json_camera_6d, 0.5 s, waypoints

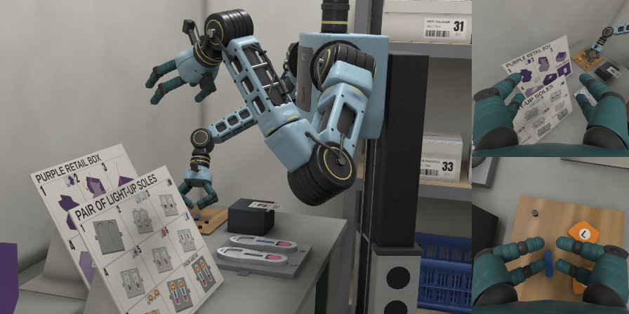R -123 158 2023, -9 94 -34, -99 -5 13, 13, tips 19 -15 109, 19 15 109, -19 15 109, -19 -15 109. L -122 -135 1380, -50 42 76, 81 -9 58, 85, tips 19 51 131, 19 -51 131, -19 -51 131, -19 51 131. Base. Camera 592, 3 -98 -19
{"right": {"position": [-0.123, 0.158, 2.023], "rotation": [-0.099, -0.349, -0.932, -0.991, -0.053, 0.125], "gripper": 0.013, "thumb": [0.019, -0.015, 0.109], "index": [0.019, 0.015, 0.109], "middle": [-0.019, 0.015, 0.109], "ring": [-0.019, -0.015, 0.109]}, "left": {"position": [-0.122, -0.135, 1.380], "rotation": [-0.312, -0.903, 0.295, 0.810, -0.091, 0.580], "gripper": 0.085, "thumb": [0.019, 0.051, 0.131], "index": [0.019, -0.051, 0.131], "middle": [-0.019, -0.051, 0.131], "ring": [-0.019, 0.051, 0.131]}, "base": [0.000, 0.000, 0.000]}

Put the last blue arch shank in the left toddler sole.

{"right": {"position": [-0.117, 0.167, 2.035], "rotation": [-0.046, -0.342, -0.939, -0.997, -0.040, 0.063], "gripper": 0.013, "thumb": [0.019, -0.015, 0.109], "index": [0.019, 0.015, 0.109], "middle": [-0.019, 0.014, 0.109], "ring": [-0.019, -0.015, 0.109]}, "left": {"position": [-0.122, -0.135, 1.380], "rotation": [-0.312, -0.903, 0.295, 0.810, -0.091, 0.580], "gripper": 0.086, "thumb": [0.019, 0.051, 0.131], "index": [0.019, -0.051, 0.131], "middle": [-0.019, -0.052, 0.131], "ring": [-0.019, 0.051, 0.131]}, "base": [0.000, 0.000, 0.000]}
